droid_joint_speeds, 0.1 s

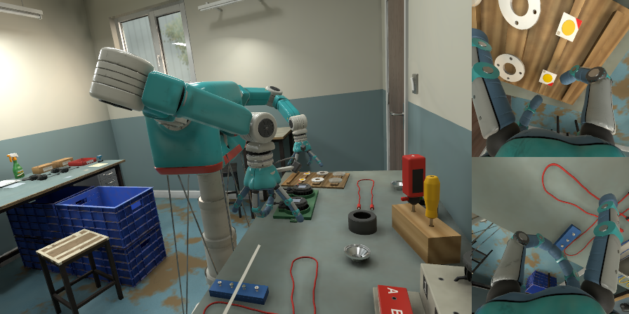R joints 76 98 -95 131 -93 65 -27, 310 -404 151, -1 -1 -100, -27 -96 1, 0, tips 0 -6 111, 86 0 116, 0 5 111, -86 0 116. L joints 53 77 -80 123 -113 61 -62, 350 325 53, 8 -6 -100, -58 -82 1, 41, tips 0 27 111, 96 0 108, 0 -27 111, -96 0 108. Torso joints 514. Base. Camera 462 -1033 453, -31 93 -23, 95 28 -13

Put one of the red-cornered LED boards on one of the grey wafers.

[0.00, 0.01, 0.00, 0.02, -0.01, 0.00, 0.01, 1.00, 0.000, 0.000, 0.000, 0.000, 0.000, 0.000, 0.000, 0.000, 0.000, 0.000, 0.000, 0.000, -0.02, 0.03, -0.02, -0.04, 0.05, -0.07, -0.15, 0.67, 0.000, 0.000, 0.000, 0.000, 0.000, 0.000, 0.000, 0.000, 0.000, 0.000, 0.000, 0.000, 0.000, 0.000, 0.000, 0.00]
